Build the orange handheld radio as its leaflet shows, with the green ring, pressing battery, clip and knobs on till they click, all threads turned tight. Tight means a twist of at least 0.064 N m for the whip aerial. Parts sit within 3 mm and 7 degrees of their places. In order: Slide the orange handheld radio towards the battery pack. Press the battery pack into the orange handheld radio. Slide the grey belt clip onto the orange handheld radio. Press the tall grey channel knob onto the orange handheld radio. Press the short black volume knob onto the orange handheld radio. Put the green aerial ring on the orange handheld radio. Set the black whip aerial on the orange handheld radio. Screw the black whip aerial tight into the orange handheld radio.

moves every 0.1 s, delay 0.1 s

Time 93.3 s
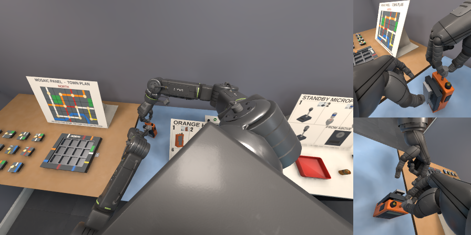C557 R462645339501600499425500434005t513530604i520547605m505549605r491536547l482535542e546594333 L454649323525584549590498457026t513487604i513434605m505464562r492466555l482467550e436619221 E455557

R500507498t503522491
R500506499t503522490
R500506499t502519492i498489495m501490494
R500506499t501516494i499491496m501492496
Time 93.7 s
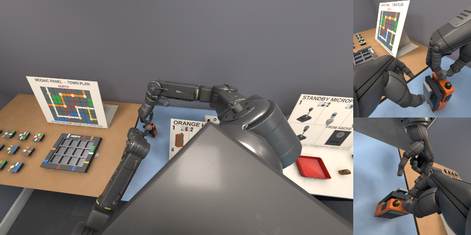C557 R462648339501600499425500434005t514531604i519547606m503548605r491536547l482535542e546595333 L454649323525584549590498457026t513487604i513434605m505464562r492466555l482467550e436619221 E455557

R500506498t500515494
R500506499
R500508499t500518493i497490496m500490495
Rt501521492i497490496
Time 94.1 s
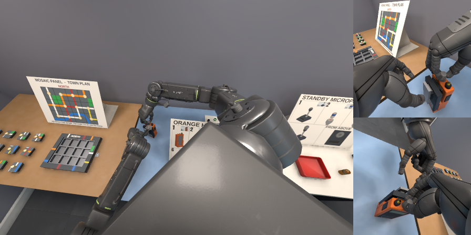C557 R461650339501600500425500434005t514530604i520547605m504548605r491536547l482535542e545595333 L454649323525584549590498457026t513487604i513434605m505464562r492466555l482467550e436619221 E455557

Rt501523490i497489495m500489494
Rm500489495
L499500500
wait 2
R500503499t500518493i498491497m501492496
R501500499t500506498i500497499m500497499
